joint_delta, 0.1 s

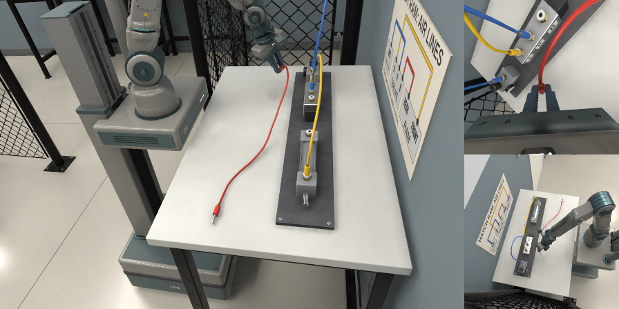R joints -18 13 6 131 13 15 54, 455 186 988, 29 21 -93, -63 -69 -36, 13. Torso joints 548. Base. Camera 586 -909 1542, -23 73 -64, 97 21 -11

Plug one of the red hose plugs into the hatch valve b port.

R441489429510392471522487 B500500500
